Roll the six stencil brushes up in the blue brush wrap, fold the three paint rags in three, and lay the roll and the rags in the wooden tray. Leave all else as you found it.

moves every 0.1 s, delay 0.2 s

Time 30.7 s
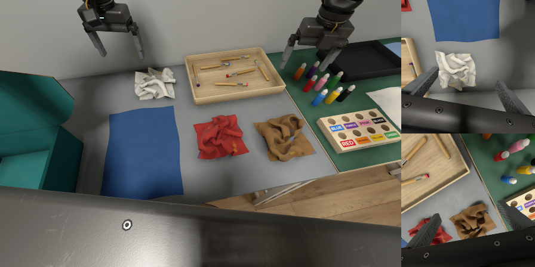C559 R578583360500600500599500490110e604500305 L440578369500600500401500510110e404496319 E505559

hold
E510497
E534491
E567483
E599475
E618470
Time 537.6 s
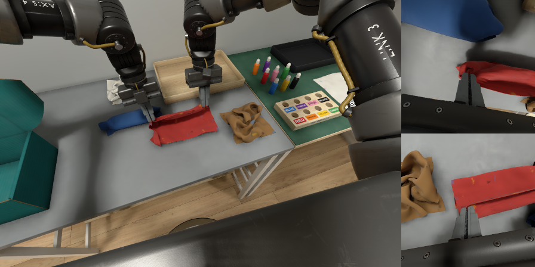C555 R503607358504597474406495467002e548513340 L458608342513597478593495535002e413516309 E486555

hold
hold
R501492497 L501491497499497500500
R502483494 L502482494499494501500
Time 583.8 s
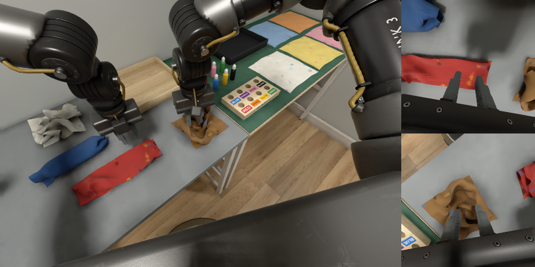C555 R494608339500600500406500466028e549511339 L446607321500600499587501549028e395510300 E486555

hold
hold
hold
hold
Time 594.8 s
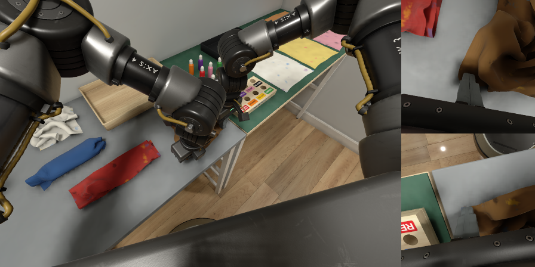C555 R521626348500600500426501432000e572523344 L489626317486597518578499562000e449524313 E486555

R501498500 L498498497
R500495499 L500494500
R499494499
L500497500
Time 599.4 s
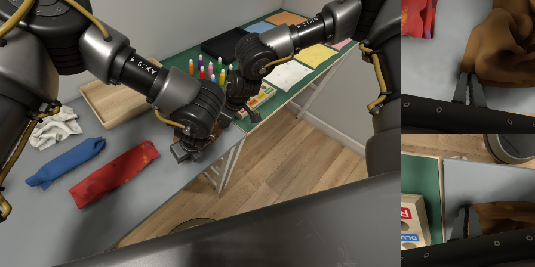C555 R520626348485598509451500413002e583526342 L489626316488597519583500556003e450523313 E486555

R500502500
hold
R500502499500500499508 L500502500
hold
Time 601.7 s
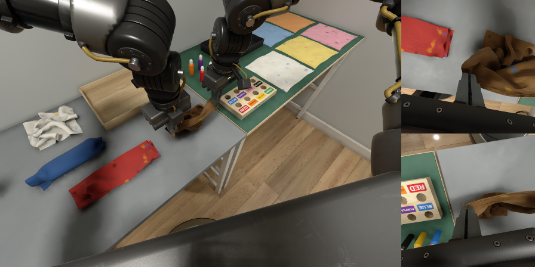C555 R510595354491600503428496431002e573506337 L477595326499599510576494565002e422505306 E486555

R485468516498508499500 L485468517498495498500e487483487
R485467517498507498500 L485468518498496498500
R485467517498506498500 L485468518498496499500e495480486
R486469517498506499500 L486468517498496499500e500477484
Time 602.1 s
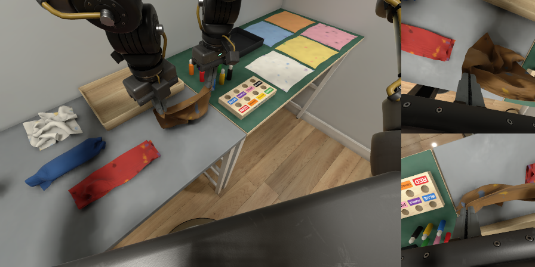C555 R505582360493600500420495440002e565500334 L471582333501600507571494570002e416498301 E486555

R487471516498506499500e471484488 L487470516499496499500e502480486
R488473515499506499500e469482485 L488472515499496499500e501486489
R489475514499505499500e470485486 L489476514499496499500e502489492
R490480512499504499500 L490480511499497499500
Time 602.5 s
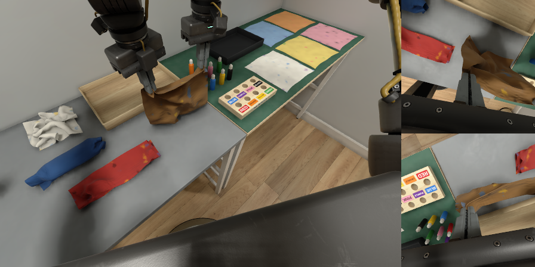C555 R499570367495600498415495447002e553493330 L465570340503600505567494574002e416490295 E486555

R492483510500504499500 L493483510499497499500e505490493
R495487507500503499500 L495487507e506490493
R497490505 L496490505e506491494
R498495503 L498494502500499500500e503495496
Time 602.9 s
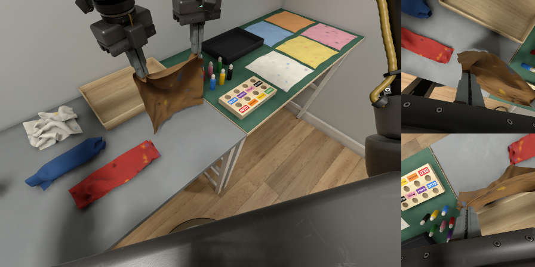C555 R496563371496600497412495452002e544490326 L462563344504600503564495577002e418486292 E486555

hold
L500500500
R500500500
L500500500
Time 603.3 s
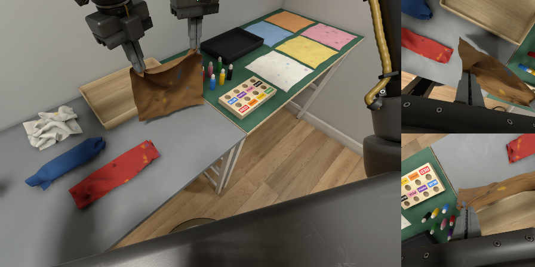C555 R495561372496600497412495452002e542490325 L462561344504600504563495577002e419485292 E486555

hold
hold
hold
hold
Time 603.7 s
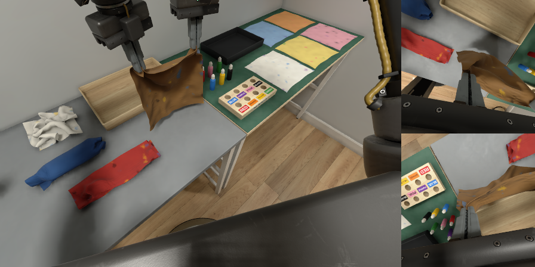C555 R495561372496600497412495452002e542490325 L462561345504600503563495577002e419485292 E486555

hold
hold
hold
hold
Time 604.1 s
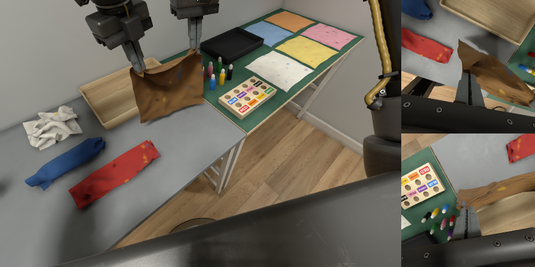C555 R495561372496600497412495452002e542490325 L462561344504600503563495577002e419485292 E486555

hold
hold
hold
hold
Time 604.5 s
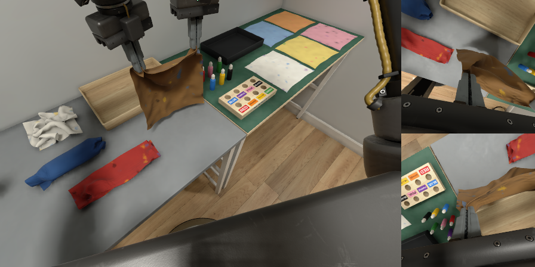C555 R495561372496600497412495452002e542490325 L462561344504600503563495577002e419485292 E486555

hold
hold
hold
hold
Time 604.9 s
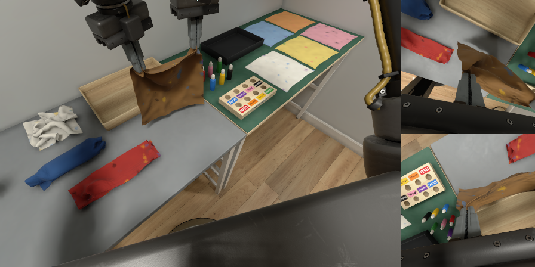C555 R495561372496600497412495452002e542490325 L462561344504600503563495577002e419485292 E486555

hold
hold
hold
hold
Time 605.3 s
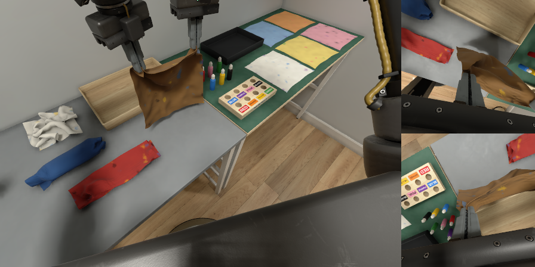C555 R495561372496600497412495452002e542490325 L462561344504600503563495577002e419485292 E486555

hold
hold
hold
hold
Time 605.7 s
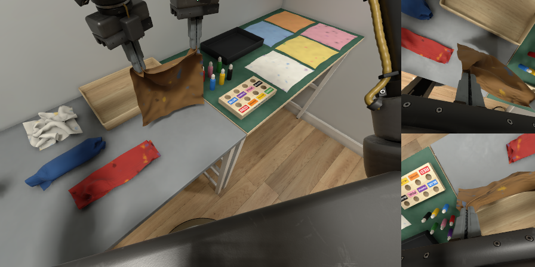C555 R495561372496600497412495452002e542490325 L462561344504600503563495577002e419485292 E486555

hold
hold
hold
hold
hold
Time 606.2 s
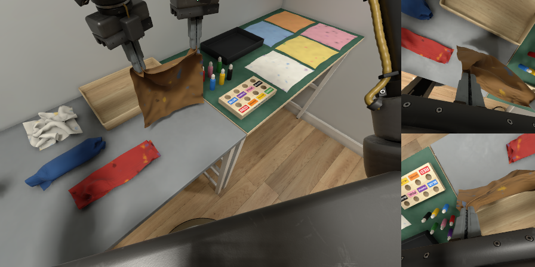C555 R495561372496600497412495452002e542490325 L462561344504600503563495577002e419485292 E486555

hold
hold
R502502497 L502507496
R504505494 L505513492
R507508490 L509519487
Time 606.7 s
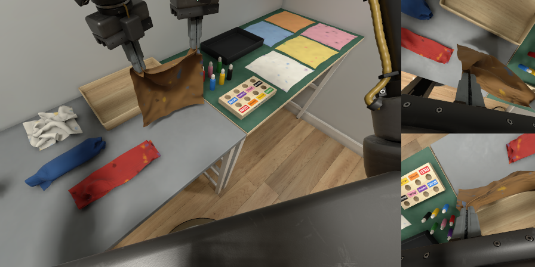C555 R495561371496600497412495452002e542490326 L462562344504600504563495577002e419485292 E486555

R509509488 L511520484
R511508485 L514518481
R513507483 L516514479
R515507481 L517511478
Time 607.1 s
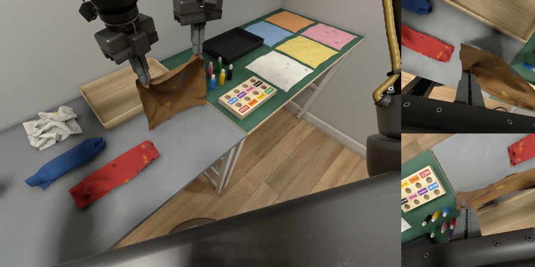C555 R498565367496600498412496452002e550490327 L465569339504600504563495577002e416489294 E486555

R516507480 L518509477
R517508479 L518508478
R517509479499501500500 L518509478
R517511479 L518510478e508501503
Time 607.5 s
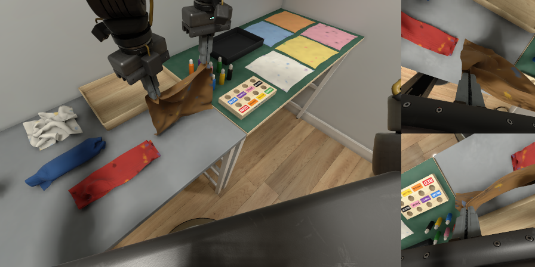C555 R504568360496600498412495452002e562490328 L472573330504600504563495577002e417490295 E486555

R516513479 L517512479e509501503
R516516480 L515513481
R515518481 L513515483
R514520482 L512516484
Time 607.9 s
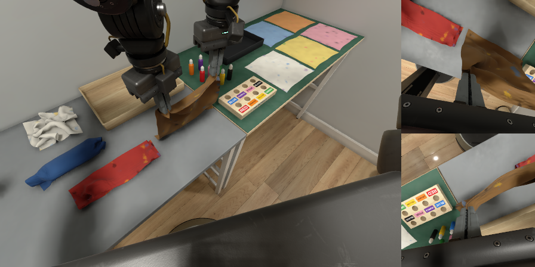C555 R511573351496600497412495453002e571493329 L479578322504600504563495577002e420491297 E486555

R514520483 L512516485
R514521483 L512517486
R513522484 L512518486
R512523484 L511519486
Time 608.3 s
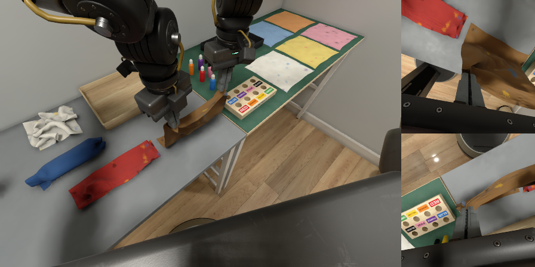C555 R517580344496600497412495453002e579497331 L484584315504600504563495577002e424494300 E486555

R512523485 L510520487
R512522485e509509503 L510520488
R512521486 L509519488
R510520487 L508518489
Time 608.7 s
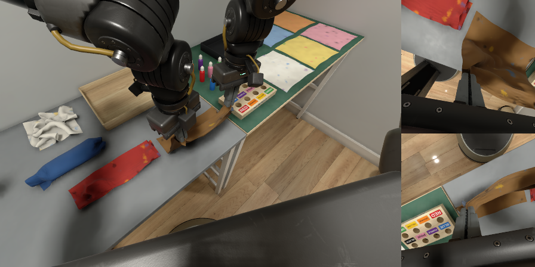C555 R521590338496600497412495453002e583502332 L488592310504600504563495577002e429499303 E486555

R509518489 L507515491
R507513492 L506512493
R504510494 L504508495
R499504501499500499500 L499504501499500499500
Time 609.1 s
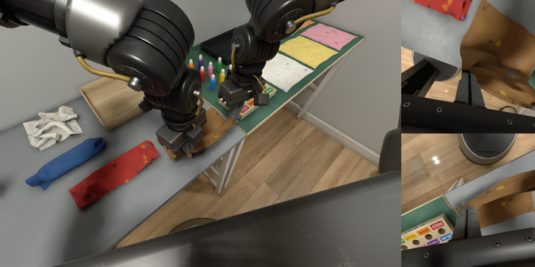C555 R525598333496600497412495453002e586506334 L491599306504600504563495577002e433503306 E486555

R493500508 L493501507
R488498514498500498500 L489499513498500498500
R485498517498500498500 L487499515498500498500
R485498518498500498500 L487499516497500498500e481501499
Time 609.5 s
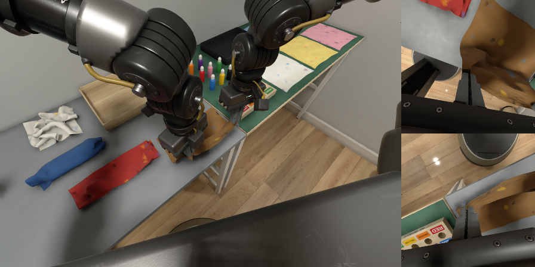C555 R524599334497600496412495453002e583507335 L490601307505600502563495577002e430505307 E486555

R486498517497500498500 L487499516497500498500
R487498517497500498500 L488499516498500498500
R486499517498500498500 L487500515498500498500
R486500517498500498500 L487501515497500498500
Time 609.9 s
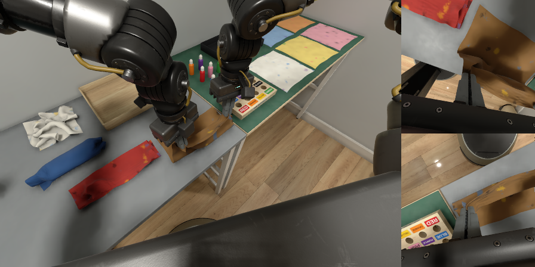C555 R519598341500600492412496453002e575507337 L485600314508600498563496577002e423506306 E486555

R486501517497500497500 L487501515497500498500
R486502518 L487502515497500498500
R486504518498500498500 L487504516498500498500
R486505517498500498500e474503501 L488505515498499498500
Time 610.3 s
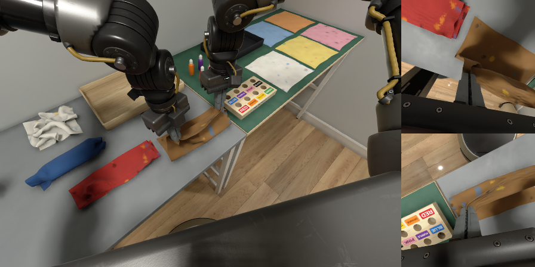C555 R513598348504599488412497453002e565508339 L480600320511599494563497577002e417508307 E486555

R486506516498500498500e472504501 L488506515498499498500
R487508516498500498500e474506501 L488508515498500498500
R487509516 L488509515498500498500
R488510515499500499500 L489510514
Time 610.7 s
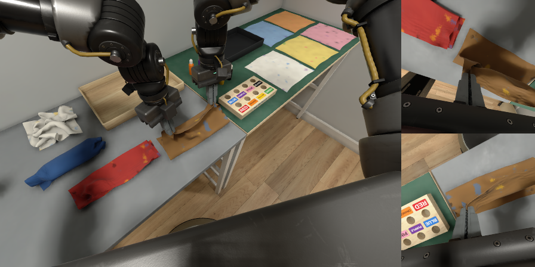C555 R508600355506599485412498453002e555510339 L476602326514599491563498578002e413511307 E486555

R489510514499500499500 L490509512499500499500
R492509511 L492508510
R493506508 L493506507
R497504504500500500500 L497504504
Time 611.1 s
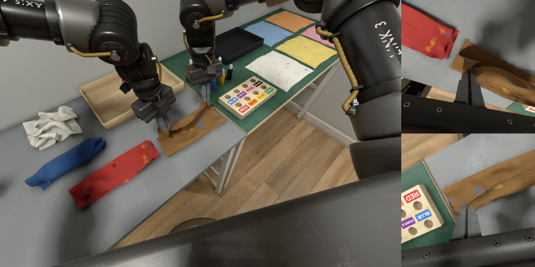C555 R503604361508598482412499453002e546514340 L471606331516598489563499578002e410515308 E486555

L499501501500500500500
R500500500
hold
hold
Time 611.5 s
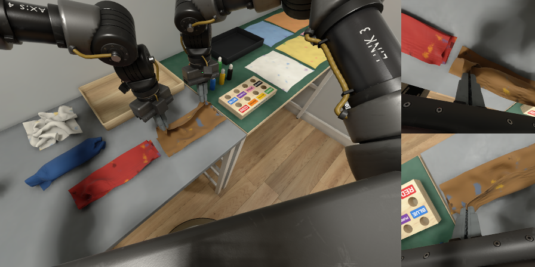C555 R502606363508598482412499453002e544515340 L470608333516598489563499577002e410516308 E486555

R497500503 L498500503
R495501507 L495501507
R493502508 L493501508
R494503507 L494502507
R499505502501500500500 L498504502501500501500
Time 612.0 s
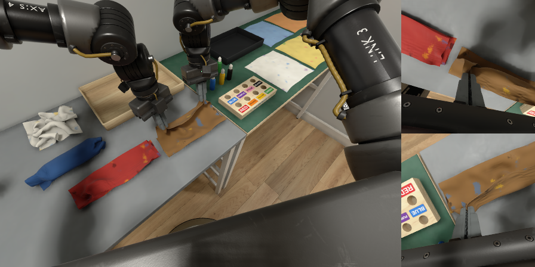C555 R501606365508598482412499453002e541516340 L469608335516598489563499577002e410516308 E486555

R504508496502500501500 L503507497502500502500
R508511490503500503500 L506509494503500503500
R510513489504500503500 L507511492503500503500e508499502
R510513488504500503500 L507511492504500504500e510500503
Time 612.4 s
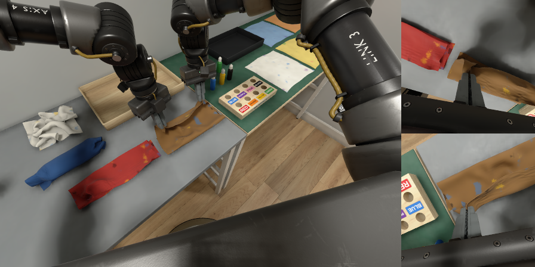C555 R501609365507598484412499453002e545517341 L469610335514599491563498577002e411517309 E486555

R509512488505500503500 L507511491504500504500e511501503
R509511488505500503500 L506511492504500505500
R510511488506500503500 L507511491504500505500
R510511488506500503500 L507510491504500505500
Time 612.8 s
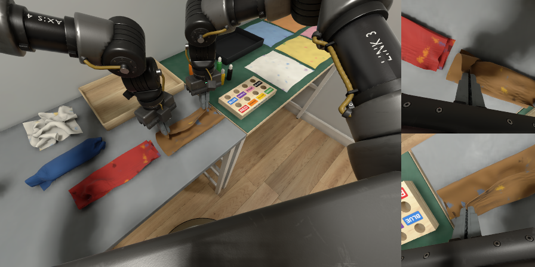C555 R504614360503599490412498453002e555519343 L471615332509599496563498577002e416517310 E486555

R510510487506500503500 L507509491504500505500
R509509488506500503500 L507508491504500506500
R508508489505500503500 L507507491504500505500
R507507491505500503500 L506506493503500504500
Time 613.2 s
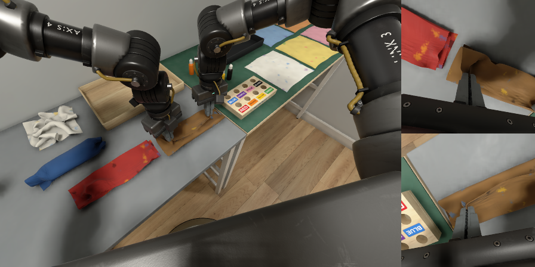C555 R508618355499600499412499452002e563520343 L474618328502600501564498577002e422518311 E486555

R506505493504500502500 L504505494503500503500
R504503494503500501500 L503504495502500503500
R504503495502500501500 L503503496502500502500
hold
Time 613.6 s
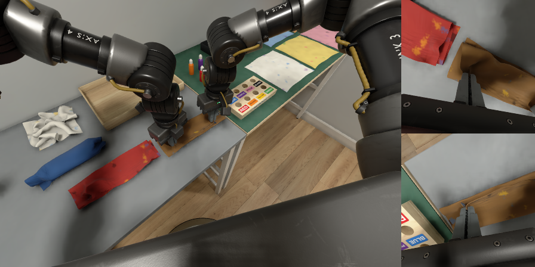C555 R511621352496600505412499452002e567521343 L476621325496600506564498577002e428518312 E486555

hold
hold
hold
R500501500500498499500 L499502499499502500500
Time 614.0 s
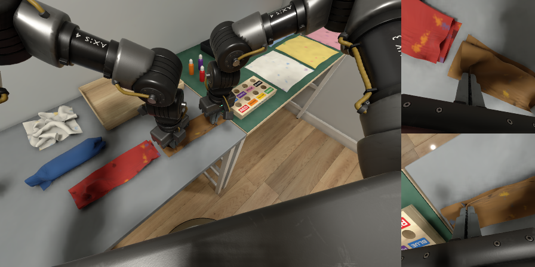C555 R512621351495600507412499452002e568522343 L477621325495600507564498577002e429518312 E486555

R501503500500495499500 L500503499499505500500
R501505500500494499500 L500505499499507500500
R501505500499494499500 L500504499499507500500
L500503499499505500500
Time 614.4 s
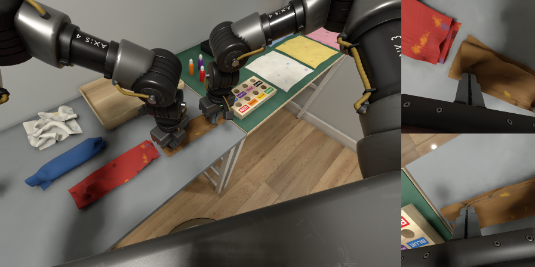C555 R512622351495600506414499449002e568522344 L477622325495600507567498574002e429519313 E486555

hold
hold
hold
R502500501500500500534 L498499498500500500534
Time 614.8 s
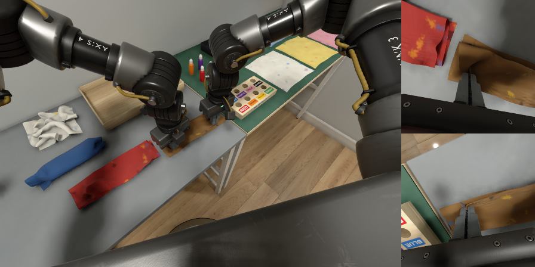C555 R512623351496600505416500445002e567523344 L477623324496600506571499570002e429520313 E486555

R504500503 L496499496
R505500504 L495499496
R505499503 L496500496
R505499503 L496500496
R504498503 L496499496
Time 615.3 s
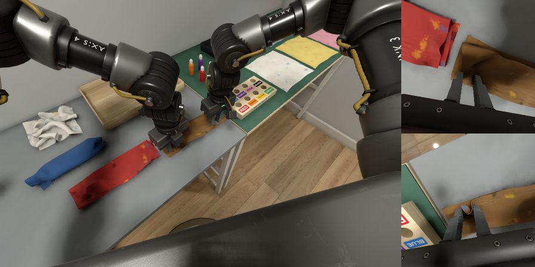C555 R513623352496600505416500445035e569523344 L475623323496600506571499570035e427519312 E486555

R502496503 L496496498
R499492503 L497492501
R496486504e496488497 L496486504
R494481505 L495481506
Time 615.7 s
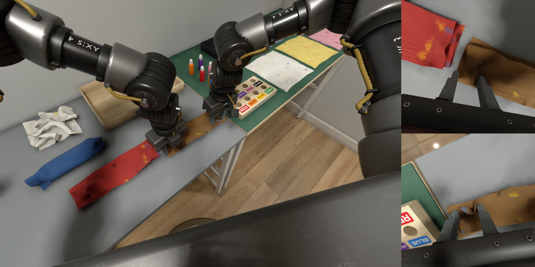C555 R515622353496600505416499445036e570522343 L474622322496600506571499570036e426518312 E486555

R494478507 L494477506
R493476507 L493476507
R494477507 L494477507e494481491
R494480506 L495481506
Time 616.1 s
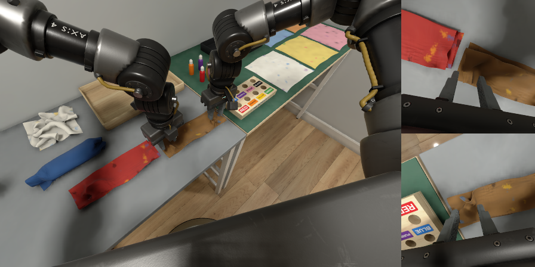C555 R513615355496600505416500445036e569516342 L472615324496600506571499570036e423512309 E486555

R496488503 L497488503
hold
R500500500
hold
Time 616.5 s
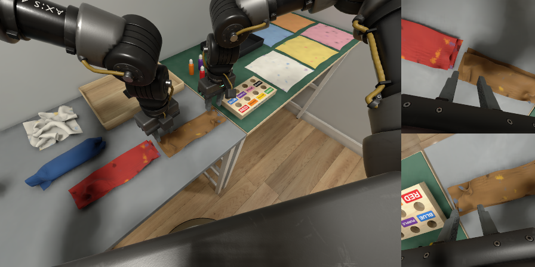C555 R511608357496600505416500445036e568513341 L470608326496600506571499570036e421508307 E486555

hold
L499500500
B500500501
B501500506
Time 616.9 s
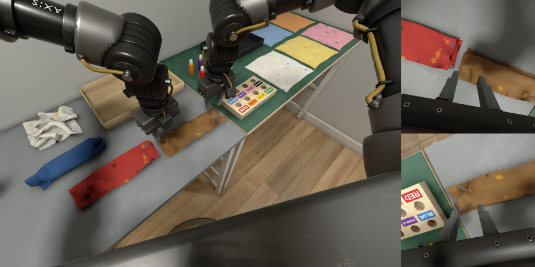C555 R511608357496600505416500445036e568513340 L470608326496600506571499570036e421508307 E486555

B502500517
L500500500 B504500530
R498500500 B506500542
L498500500 B508500552
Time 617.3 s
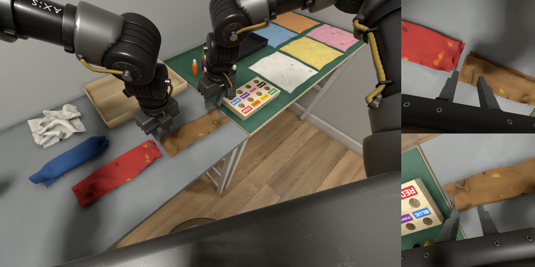C555 R511608357496600505416499445036e567513341 L469608326495600506571499570036e421508307 E486555

R498500500 B509500560
R499500500500499500500 B509501567
L499500499 B510501573
R499499500 B510501576
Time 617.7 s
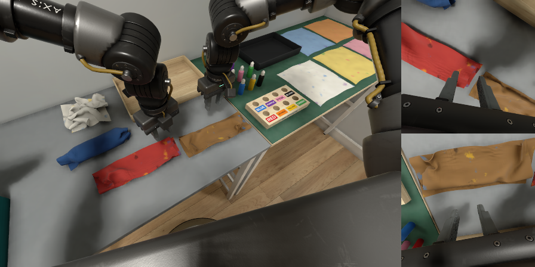C555 R510608357496600505417499445036e568513340 L469608326495600506571499570036e421508307 E486555

B511501578
R499500500 B511501577
B511501574
B510501570
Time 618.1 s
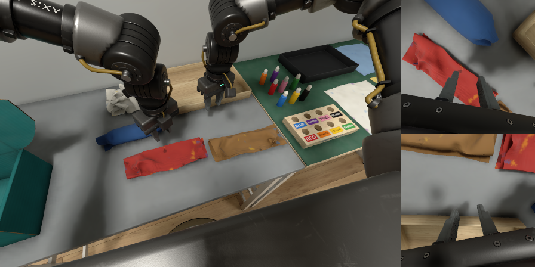C555 R510608357496600505417499444036e568513340 L469608326496600506571499570036e421508307 E486555

B508501564
B507501556
R501499499 B506501546
B505500534
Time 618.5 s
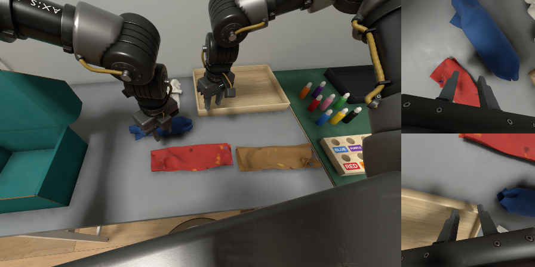C555 R510608357496600505417499444036e568513340 L469608326496600506571499570036e421508307 E486555

R502500500 L502500500 B503500522
B501500511
R503500499 L502499500
L501499500
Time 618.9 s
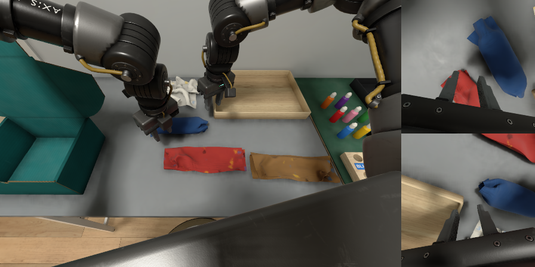C555 R511608357496600505417500445036e568513340 L470608326496600506571499570036e421508307 E486555

hold
hold
R498500502500502500488 L498500507501503500488
R496500504501505500500 L497500514501506500500
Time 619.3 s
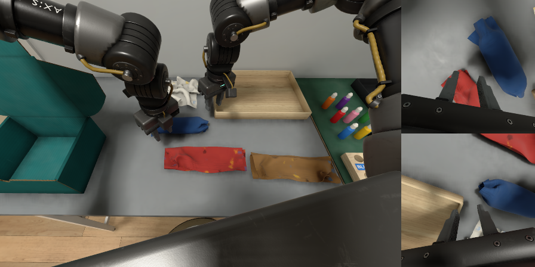C555 R511608357496600505417499444036e568513340 L470608326496600506571499570036e421508307 E486555

R493500507501508500500 L496499522502510500500
R492501509501510500500 L495499527502512500500
R490501511501513500500 L493499533503515501500
R489501512502514500500 L492500537504516501500
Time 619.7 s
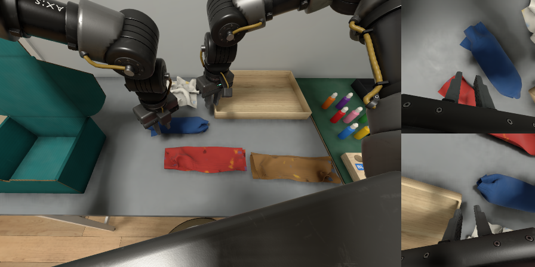C555 R509608360496600507412500453024e566514341 L468608334496600508579498561024e421508307 E486555

R489501512502514500500 L492501539504517501500
R489502512502514500500 L492502539504517501500e505503502
R489505512502513500500 L491504539504517502500
R489507511502513500500 L491506539505517502500
